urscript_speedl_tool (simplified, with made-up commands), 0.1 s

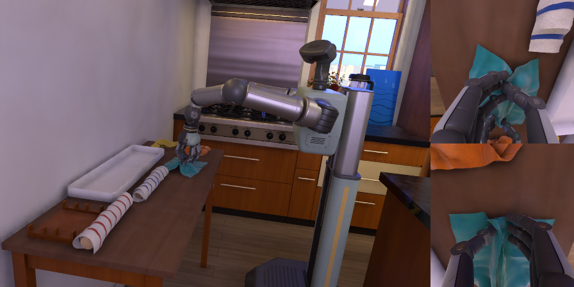R -89 527 1575, 0 100 0, 99 0 -14, 19, tips 0 -20 145, 23 16 147, 0 17 147, -23 17 147. L -109 484 1408, -11 99 2, -98 -11 15, 0, tips 0 7 144, 23 2 144, 0 -9 147, -23 5 144. Base. Camera 545, 2 27 96, 100 -8 0

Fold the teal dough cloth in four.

right: speedl(in_tool([0.000, 0.000, 0.000, 0.00, 0.00, 0.00]), a=5)
right: rq_move(234)
right: set_thumb([0.000, 0.012, 0.000])
right: set_index([0.000, -0.015, 0.000])
right: set_middle([0.000, -0.013, 0.000])
right: set_ring([0.000, -0.014, 0.000])
left: speedl(in_tool([0.000, 0.000, 0.000, 0.00, 0.00, 0.00]), a=5)
left: rq_move(255)
left: set_thumb([0.000, 0.000, 0.000])
left: set_index([0.000, 0.000, 0.000])
left: set_middle([0.000, 0.000, 0.000])
left: set_ring([0.000, 0.000, 0.000])
set_base([0.000, 0.000, 0.00])
